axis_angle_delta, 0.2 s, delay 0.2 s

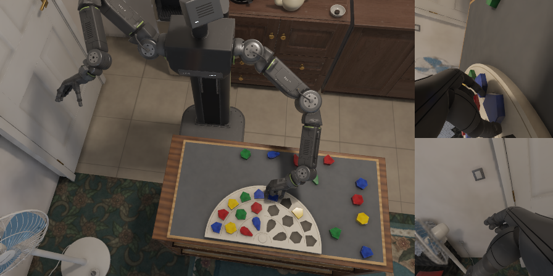R 396 -458 468, 84 -10 -53, -15 -99 -6, 81, tips 13 -10 103, 18 89 104, 3 90 105, -11 90 102, -24 88 86. L 556 373 51, 52 -9 -85, 17 99 0, 33, tips 12 -8 105, 12 -70 105, 5 -37 53, -9 -35 48, -18 -35 43. Base. Camera 976 200 1570, -40 -10 -91, -13 99 -5

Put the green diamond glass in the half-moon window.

right position: -0.1 0.0 0.0; rotation: 0.24 -0.86 -0.45 0.1
left position: -6.1 -4.4 3.4; rotation: 0.03 0.15 -0.99 8.9; gripper: 3.9; thumb: 0.0 0.5 0.0; index: 0.0 -0.5 0.0; middle: 0.0 0.1 0.8; ring: 0.0 0.1 0.4; little: 0.1 0.2 0.5
base: 0.0 0.0 0.0
